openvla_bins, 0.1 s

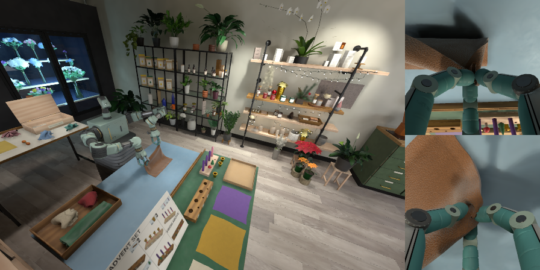R -524 269 1366, 15 89 42, -99 12 10, 7, tips 0 -14 145, 7 6 143, -11 3 143. L -435 87 1475, 16 89 42, -7 -42 91, 1, tips 0 12 145, 7 -2 143, -3 -5 142. Base. Camera 1039, 6 -85 -51

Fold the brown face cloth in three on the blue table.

126 129 130 130 133 134 0 128 128 128 128 128 128 128 128 128 120 132 134 130 132 133 0 128 128 128 128 128 128 128 128 128 128 128 128
